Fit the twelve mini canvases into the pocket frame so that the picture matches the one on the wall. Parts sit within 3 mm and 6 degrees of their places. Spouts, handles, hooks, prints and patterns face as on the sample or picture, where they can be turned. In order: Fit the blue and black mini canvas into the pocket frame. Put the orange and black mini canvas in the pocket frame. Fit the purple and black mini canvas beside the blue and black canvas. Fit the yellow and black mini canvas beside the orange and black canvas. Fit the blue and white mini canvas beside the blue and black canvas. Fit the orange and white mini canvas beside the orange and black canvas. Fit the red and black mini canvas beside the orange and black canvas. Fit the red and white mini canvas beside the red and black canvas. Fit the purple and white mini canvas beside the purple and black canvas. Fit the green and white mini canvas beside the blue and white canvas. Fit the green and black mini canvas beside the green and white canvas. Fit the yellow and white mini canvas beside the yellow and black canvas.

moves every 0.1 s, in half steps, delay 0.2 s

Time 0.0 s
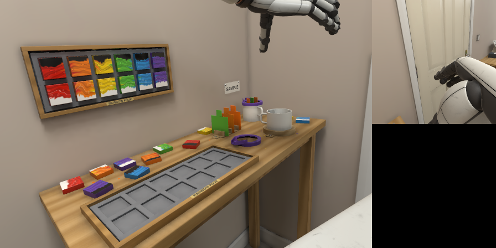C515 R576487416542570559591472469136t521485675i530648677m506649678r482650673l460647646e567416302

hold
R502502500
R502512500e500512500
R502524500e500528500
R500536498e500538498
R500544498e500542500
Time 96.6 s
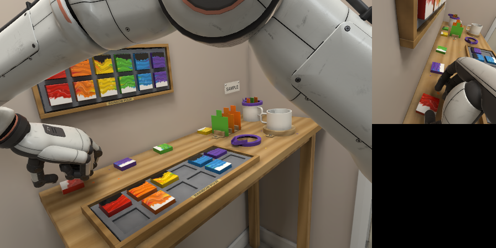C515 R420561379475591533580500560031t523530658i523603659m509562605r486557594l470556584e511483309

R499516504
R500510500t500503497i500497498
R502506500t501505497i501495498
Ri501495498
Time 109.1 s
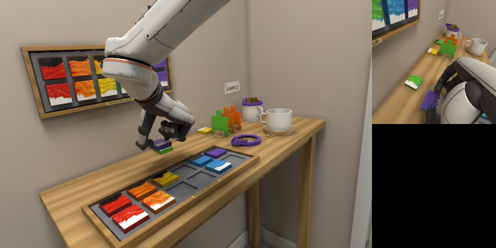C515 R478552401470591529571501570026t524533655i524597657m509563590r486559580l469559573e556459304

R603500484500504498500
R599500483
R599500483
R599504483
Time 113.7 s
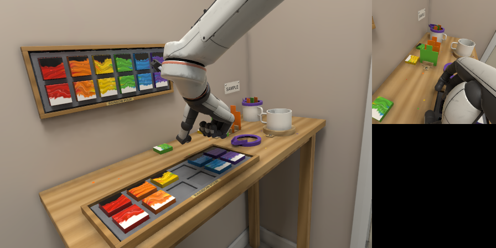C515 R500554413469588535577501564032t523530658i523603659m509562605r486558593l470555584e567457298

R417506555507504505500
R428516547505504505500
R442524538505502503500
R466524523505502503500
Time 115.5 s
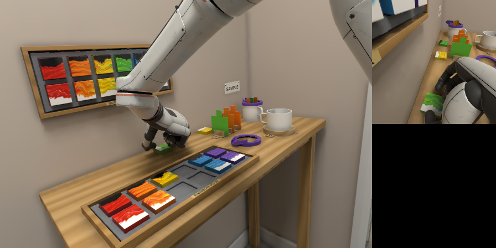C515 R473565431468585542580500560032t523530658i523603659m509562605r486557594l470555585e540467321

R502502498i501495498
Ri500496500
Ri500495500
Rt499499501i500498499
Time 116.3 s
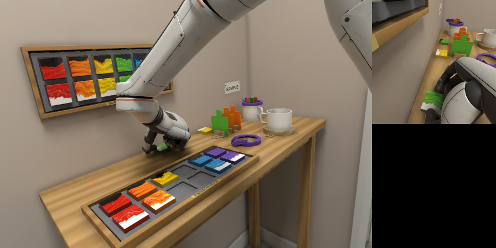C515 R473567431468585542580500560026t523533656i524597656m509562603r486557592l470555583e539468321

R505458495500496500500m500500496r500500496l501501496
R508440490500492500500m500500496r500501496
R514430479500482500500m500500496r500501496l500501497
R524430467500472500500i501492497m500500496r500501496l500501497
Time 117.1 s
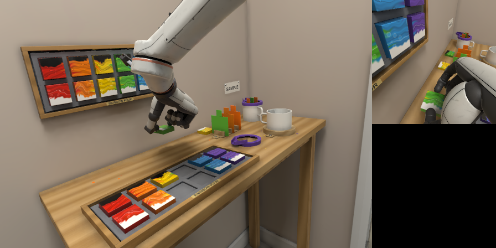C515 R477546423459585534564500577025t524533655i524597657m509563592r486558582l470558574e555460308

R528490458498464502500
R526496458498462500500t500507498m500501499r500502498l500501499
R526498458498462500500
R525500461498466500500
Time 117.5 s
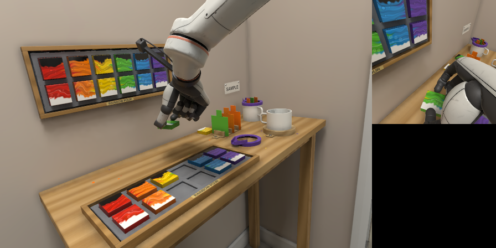C515 R483541413451585521539500592026t524533655i524597657m509563590r486560580l469559573e569457296

R522498465500470500500
R519498470500474500500
R517498474500476500500
R517500474498476500500
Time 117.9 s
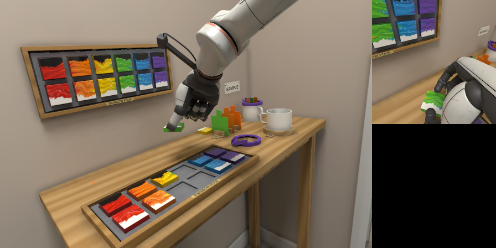C515 R487541404447585508516500599026t524533655i524597657m509564589r486561579l469560572e576457286

R515500475498476500500
R515500473500474500500
R515500471500474500500
R516498468498472500500
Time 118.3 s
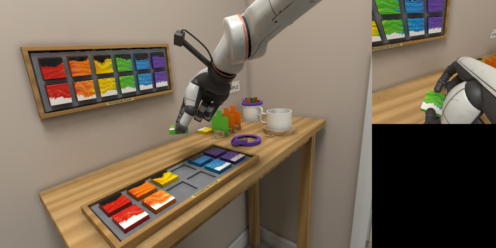C515 R491541399447585499498500600026t524533655i524597657m509564589r486561579l469560572e578458281

R520498466498468500500
R521498461500464500500
R521500459500462500500
R523510459498462500500
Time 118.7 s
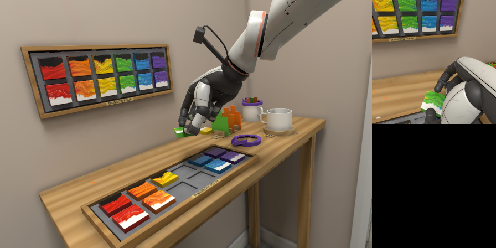C515 R495541391448585488476500597026t524533655i524597657m509564589r486561579l469560572e578459277

R523522459498460500500
R522540457498460500500
R522554457498462500500
R517562464498468500500
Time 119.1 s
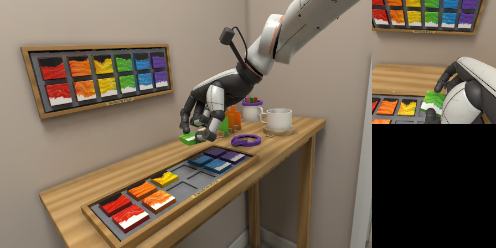C515 R500544381454585474450498586026t524533655i524597657m509564589r486561579l469560572e576458277

R515558473498474498500
R509546484496484499500
R505526493
R502512498
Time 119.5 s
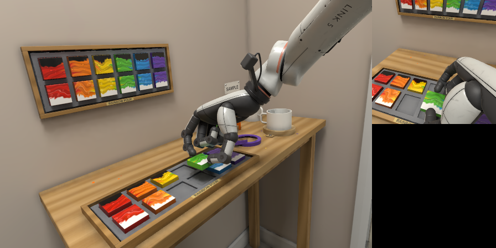C515 R504556374460585465432499574026t524533655i524597657m509564589r486561579l469560572e573457284

hold
hold
hold
R495510497502498491500
R489520494505498485500
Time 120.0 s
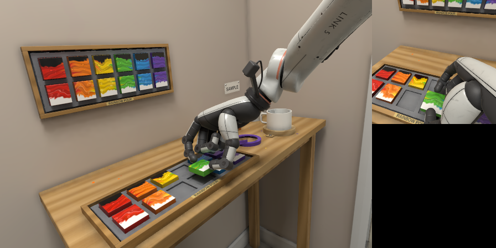C515 R504559373461584463432500573026t524533655i524597657m509564589r486561579l469560572e573457287

R489518494503498485500
R495512497502500489500
R496508499
R495506497501500504500
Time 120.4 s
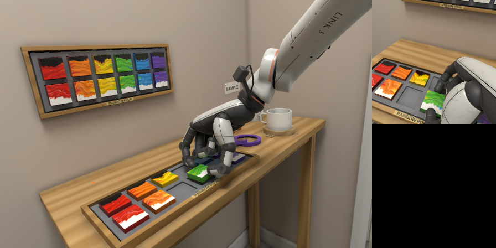C515 R502562372468588464431504572026t524533655i524597657m509564589r486561579l469560572e573457287

R500506498498500513500
R504508499496500519500
R504506499497500515500
R502502500
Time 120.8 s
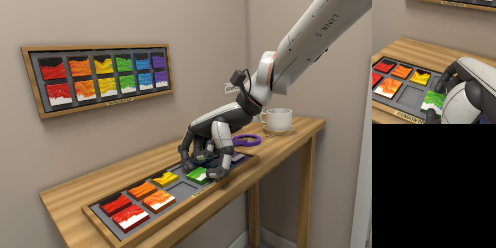C515 R502564372467587465431503572026t523533655i524597657m509564589r486561579l469560572e573457288

hold
hold
Rt500504499i500496499
Rt499500500i500499500
Rt500499500i500501500
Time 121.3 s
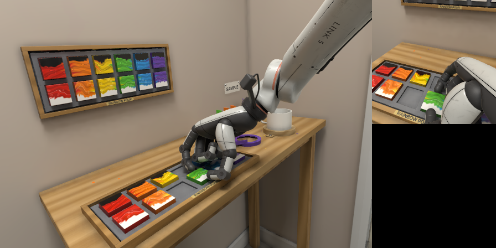C515 R502564372461585463431499572027t523532655i524597657m509564589r486561579l469560572e572457291

Rt500498500i500502500
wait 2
Rt500501500i500501500m500500501r500500501l500500501
R502498500m500499507r500499502l500499502
R502492500t501502499m500499508r500497509l501497507
R502484500m500500508r500498506l501498505
R503468506500502500500t501502499m500500508r500496506l501498507
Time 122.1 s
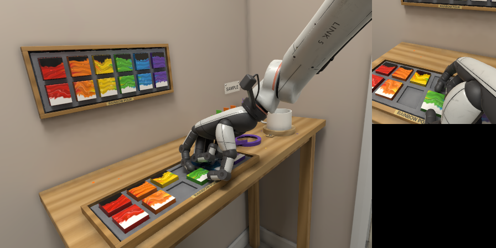C515 R502564372461585463431500572028t523532655i524599657m509563593r486560581l468559573e572457291

R505446513500506500500t500501500i500500499m500499507r500497505l500500504
R510432531500512498500t499496505i499505504m500498506l500500504
R519430555499522494500t496491514i498510515r500500503
R525432575498528492500t498488519i498511520r500501502l501500502
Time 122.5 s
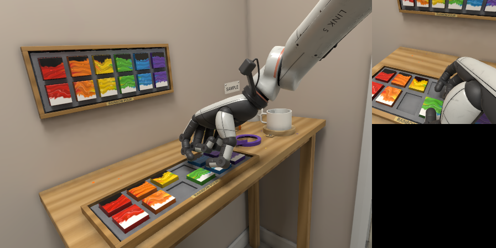C515 R502556374460585465433500574026t524533655i524599657m509563603r486555590l469557581e573457287

R528434580498530492500t500489515i499508513r500501502
R528434582498532492500i500507506l501499501
R527436584498532492500r500501501
R527446586498534492500t501499500l500499501
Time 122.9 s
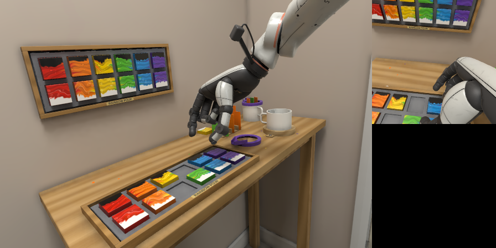C515 R508541391458586472450504587047t522519675i521613677m509561605r486556593l470557584e573457285

R530462590498536492500t500497500
R531480594497536493500t499498500
R531492596497536493500
R531500596497538493500
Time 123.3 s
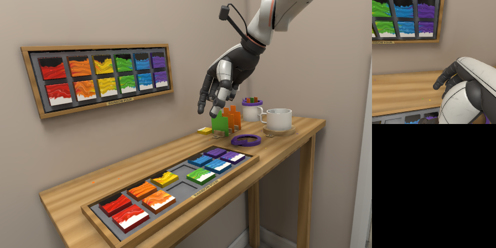C515 R513531410457588480474509596051t522517676i521617678m509561605r486557593l469556585e572457290

R529500594497538493500
R529500594497536493500
R529500594497536493500
R531502596495536493500
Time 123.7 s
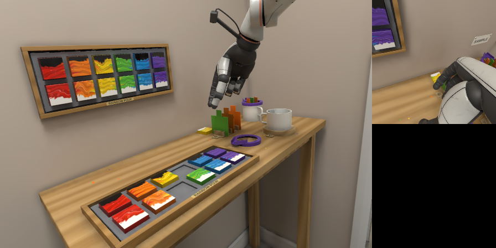C515 R520530432457589488502514599052t521516676i521617678m509561605r486557593l469556585e570457303

R531502596495536493500
R529504594495536495500
R528508592493536495500
R529522594493536495500
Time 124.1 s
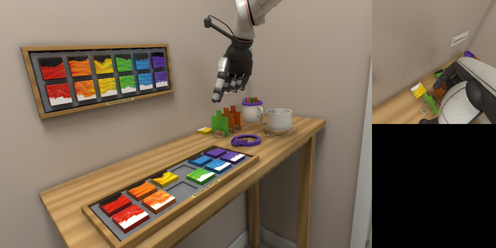C515 R526530453458591494528519594052t521516676i521617678m509561605r486557593l469556585e567461320

R528542592493536497500
R527556586493534497500
R527560584493532497500
R523558575496528499500
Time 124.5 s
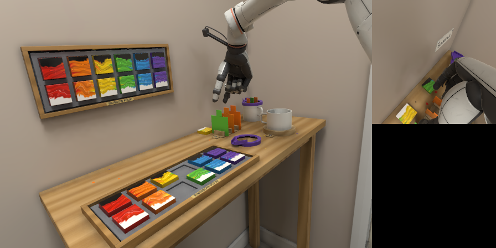C515 R532536474459591499553524582052t521516676i521617678m509561605r486557593l469556585e564470340

R520560561498524498500
R514552540498516498500
R506536519
R501516506502502500500
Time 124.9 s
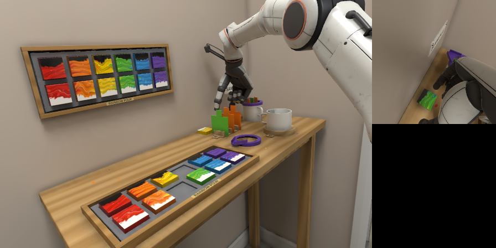C515 R537549489461592503568527569052t521516676i521617678m509561605r486557593l469556585e561485357

R500504498
hold
R500498498
hold
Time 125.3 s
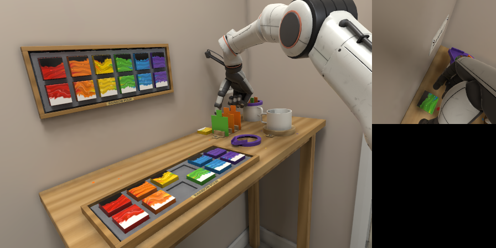C515 R537553491461592504569527568052t521516676i521617678m509561605r486557593l469556585e561488360

R502504498
R502514498
R502522498
R502524498
R502522498
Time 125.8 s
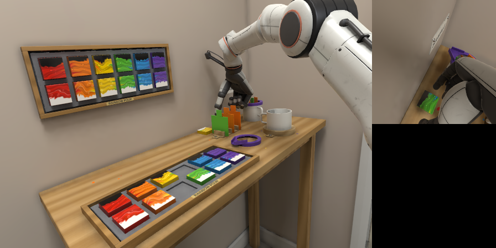C515 R538554491461592504569526568052t521516676i521617678m509561605r486557593l469556585e561488360

R502516498
R500508498
R495502495
R490498490
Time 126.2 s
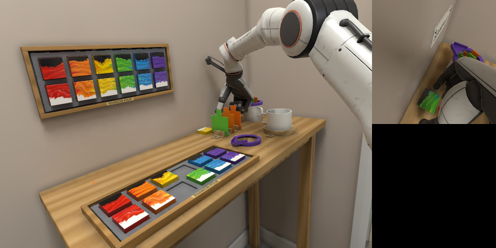C515 R538559491461592504569526568052t521516676i521617678m509561605r486557593l469556585e561488360

R483496485
R483496485
R488500488
R495498493
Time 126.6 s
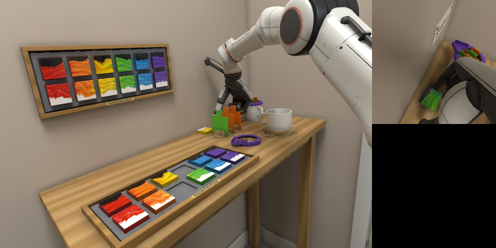C515 R536560489461592504569526568052t521516676i521617678m509561605r486557593l469556585e560487359

R502492498
R504482499t500504499i500495498
R504474499t500509492i500489487
R500474500t500511487i500489487
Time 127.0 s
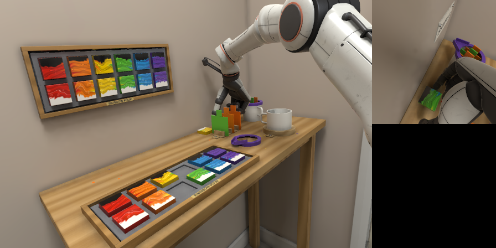C515 R534559488461592504569526568052t521516676i521617678m509561605r486557593l469556585e560486358

Rt501505500i500500504m500500499r500500499l501500499
Rt500492508i500504505m499500500r499500500l501500500
R500498500502496498500t500494507i501498493
R500496500504492491500t499501494i500497491m500500501r500500501
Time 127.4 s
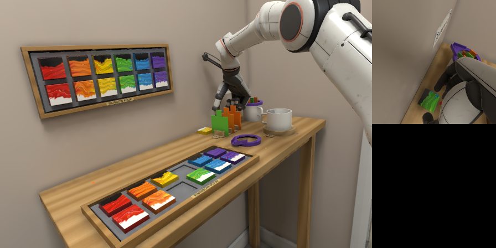C515 R534555488461592504569526568036t522527668i521607670m509561605r486557593l470556584e560486358

R500496500509486484500t499505491i500498492
R498498502512480479500t500506488i500500499
R501498504514476477500t500503499i500497499m500500499r500500499l500500499
R500504502512480479500t500500498i500499499m500501500r499500500l500499500
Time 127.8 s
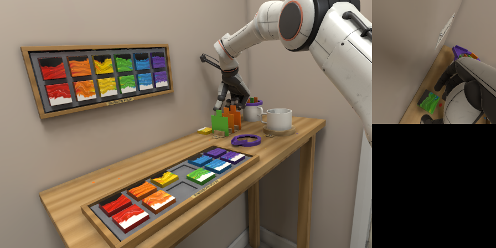C515 R535555489467594505566520572037t521525669i522606665m509561606r486557594l470556585e559485357

R500512500511484486500t500501499i500499499l501500500
R500516500508490490500t500504497i500497499m500500498r500501498l500500499
R502512500505496495500t500501496i500501499m500499500r500501500l500501500
R500506498i500501500r500500501
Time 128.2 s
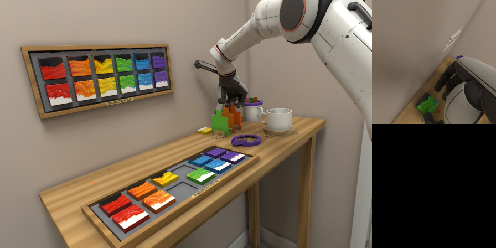C515 R535557490480598509555504583034t522527665i522604663m509562605r485557594l470555585e558482353

Rm500500501l501500501
Ri500501500
hold
hold
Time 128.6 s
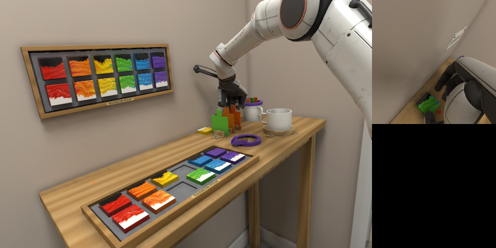C515 R535559490482598511554501584033t522529661i522604663m509562605r486557594l470556585e558481353

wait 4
R494508503
R489518508500498500500
R489526508
R493524505
R496520503
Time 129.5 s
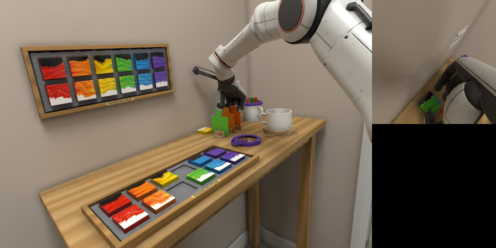C515 R534561491482598510554501584033t522529661i522605662m509562605r486557594l470556585e557483354

R498512500t501502496i501497495
R500508498t502505494i501495494
Ri501495495
Ri501496499
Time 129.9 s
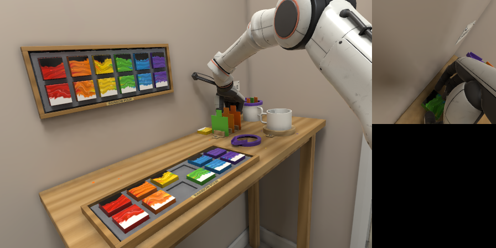C515 R533566492482598510553501585032t522529660i522604661m509562605r486557594l470556585e556485356

Rt500501499i500495500
Rt499498503i500499500
Rt499501503i500498499m500500498r500500498l500500498
Rt500504502i501496498m500499495r500500496l501500496
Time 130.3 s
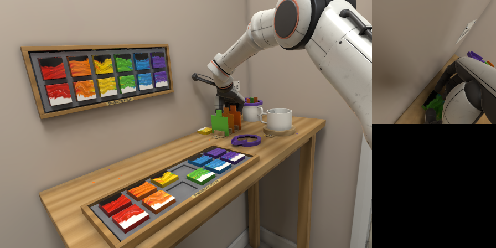C515 R533567492482598511553501585026t523532655i524598657m509562605r486557594l470556585e556485356

Rt501505496i501495498r500500496
Rt501505496m500500495r500500496l501501496
Ri501495498m500500495r500500496l501501496
Rt501507497i501493498r500501496
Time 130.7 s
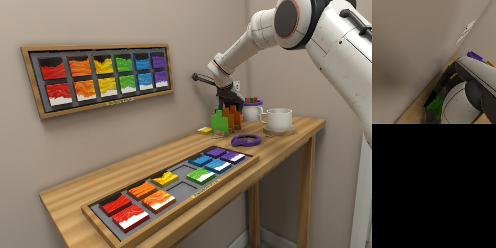C515 R533567492482598511553501585025t523533657i524597656m509561601r486557591l470556581e556485356

Rt501507498m500500496r500501496l500501497
R502498500m500500496r500501496l500501497
hold
Rm500501496r500501496l500501497
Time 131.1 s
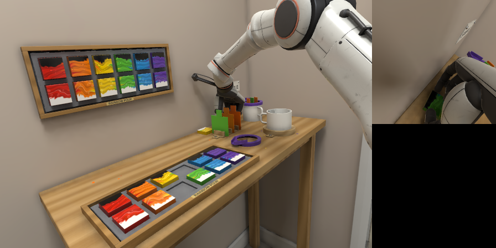C515 R533567492482598511553501585025t523533655i524597656m509561596r486557586l470557577e556485356

hold
hold
R500490498t500507498m500502498r499502499l500501499
R500478498
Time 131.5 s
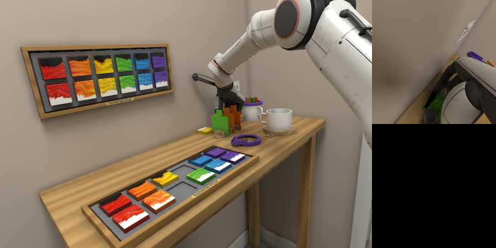C515 R533567492482598511553501585026t523533655i524597656m509562591r486558581l469558574e557485356

R500454498
R500436498r500502499
R499424494
R497424486
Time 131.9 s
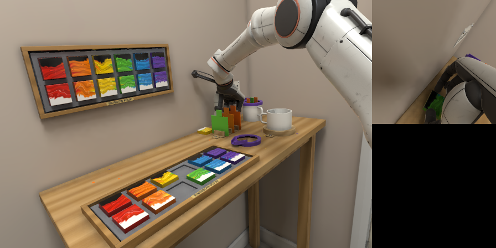C515 R533562492482598511553501585027t523533655i524597656m509564589r486560580l469559573e557484355

R487426464500502500500
R476428439
R471432422500502500500
R469438414
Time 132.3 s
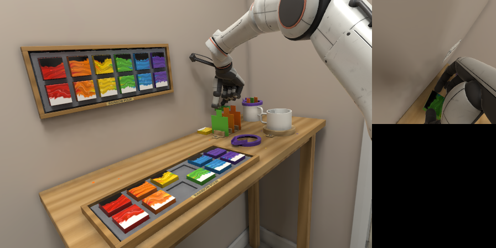C515 R532546489482598511554501584027t523533655i524597656m509564589r486561580l469560573e557480351

R466450409498504498500
R463462403
R460478402498504500500
R460492400498504500500
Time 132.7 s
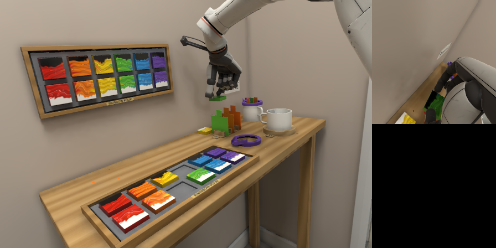C515 R525533471482598512556500583027t523533655i524597656m509564589r486561580l469560572e557469335

R462500397496504499500i501492497
R462502397
R461500395496504501500
R461502395
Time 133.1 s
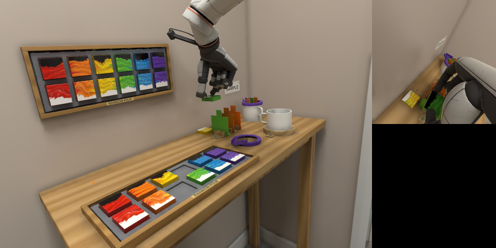C515 R517530450483598513558499581027t523533655i524597656m509564589r486561580l469560572e559462319

R462506397498504500500
R462514399
R463530403496502499500
R464546407496504499500
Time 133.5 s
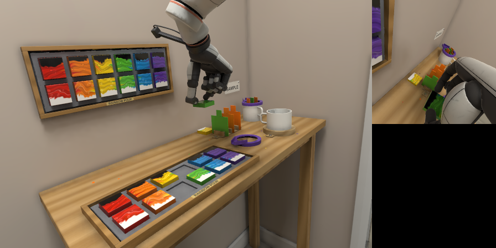C515 R508531427483598514561499579027t523532655i524597656m509564589r486561580l469560572e563458305

R466558411
R466560411496502501500
R466560411496502501500
R467562413496504501500
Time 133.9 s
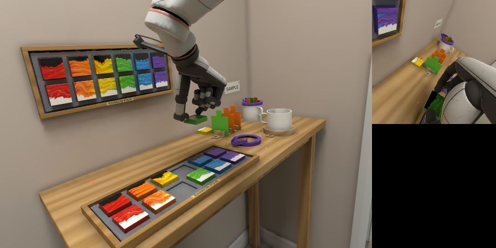C515 R501539407484598514563499578027t523532655i524597656m509564589r486561580l469560572e566457298

R473564424
R478562441
R489548465
R497528486498500500500
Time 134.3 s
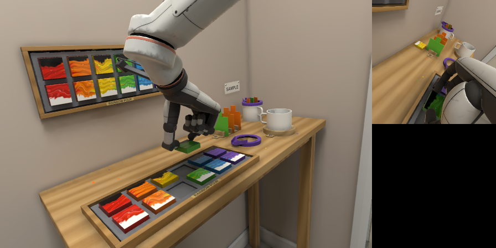C515 R494552389484598514565499576027t523532655i524597656m509564589r486561580l469560572e567457296

R501512496
hold
hold
hold
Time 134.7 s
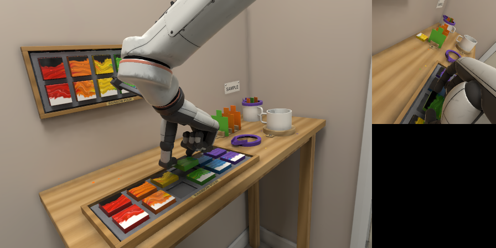C515 R492560385484598514565500576027t523532655i524597656m509564589r486561580l469560572e565457297

hold
hold
R500500502
hold
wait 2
